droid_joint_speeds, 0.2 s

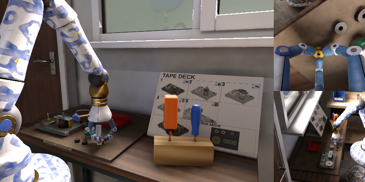R joints -21 17 -4 129 2 34 -37, 388 106 24, -1 0 -100, 60 80 0, 16, tips 0 -17 132, 13 8 132, -13 7 132. Torso joints 373. Base. Camera 45 -561 377, 60 77 -20, 79 -62 -1

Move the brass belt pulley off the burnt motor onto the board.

[0.01, 0.05, 0.01, 0.01, 0.01, -0.06, -0.01, 0.99, 0.000, 0.000, 0.000, 0.004, 0.003, 0.005, -0.005, 0.002, 0.003, 0.000, 0.000, 0.000, 0.00]
